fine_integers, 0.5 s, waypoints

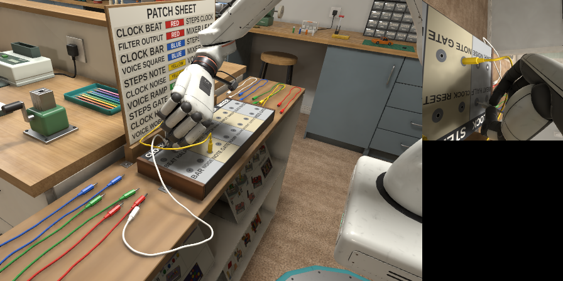R 591 128 63, 46 46 -76, -71 70 0, 0, tips 25 52 155, 26 77 157, 9 64 90, -14 61 80, -32 59 72. Base. Camera 234 579 421, 40 -76 -51, -87 -50 6
59123,12820,6324,-9490,22703,3495,0,2534,5242,15483,2603,7730,15749,943,6387,8995,-1449,6064,7989,-3168,5902,7237,0,0,0

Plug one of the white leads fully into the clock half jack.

58073,11799,6327,-9253,22117,3714,39,2640,5901,15141,2715,7189,15453,896,6397,8943,-1481,6093,8055,-3063,5893,7297,0,-1,0
